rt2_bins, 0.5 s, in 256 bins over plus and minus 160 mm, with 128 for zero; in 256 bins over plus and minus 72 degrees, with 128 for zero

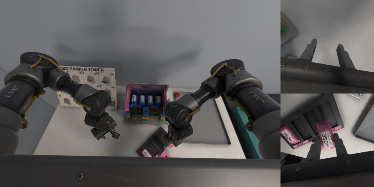R 271 -153 93, 2 2 -100, 52 -86 0, 31. L 299 180 113, 0 0 -100, -69 73 0, 51. Base. Head 1 56. Camera 122 1 772, 56 1 -83, 2 -100 0

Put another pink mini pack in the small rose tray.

0 110 188 93 126 130 145 196 128 128 128 128 128 128 138 128 128 128 128 128
